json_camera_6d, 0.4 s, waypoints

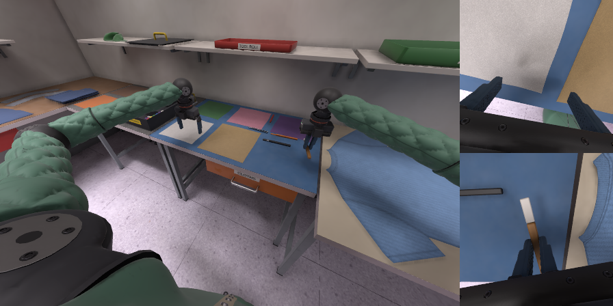R 347 -30 682, 0 76 65, 98 14 -17, 12. L -210 -129 816, 0 76 65, 91 27 -31, 110. Base. Camera 1268, 0 -76 -66
{"right": {"position": [0.347, -0.030, 0.682], "rotation": [0.219, -0.638, 0.739, 0.976, 0.142, -0.166], "gripper": 0.012}, "left": {"position": [-0.210, -0.129, 0.816], "rotation": [0.407, -0.598, 0.691, 0.913, 0.266, -0.308], "gripper": 0.110}, "base": [0.000, 0.000, 0.000]}

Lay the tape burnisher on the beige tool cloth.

{"right": {"position": [0.347, -0.030, 0.682], "rotation": [0.219, -0.638, 0.739, 0.976, 0.142, -0.167], "gripper": 0.000}, "left": {"position": [-0.191, -0.119, 0.805], "rotation": [0.408, -0.598, 0.690, 0.913, 0.265, -0.309], "gripper": 0.110}, "base": [0.005, 0.020, 0.000]}
